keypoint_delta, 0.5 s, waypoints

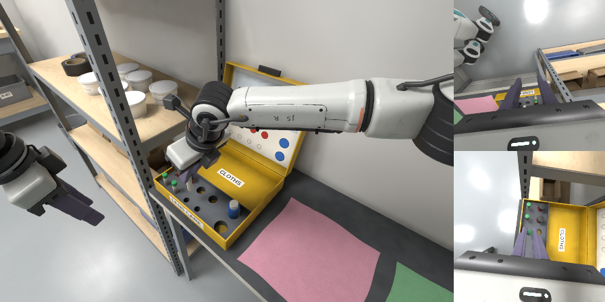R -98 410 378, -30 91 28, 68 0 73, 14. L -279 386 256, 17 97 19, -74 0 67, 43. Base. Head 3 41. Camera 550, 0 66 75, 100 0 0

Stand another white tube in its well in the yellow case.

R485545503500499503493499497 L500500500500500500500500500 B500500500 E500500
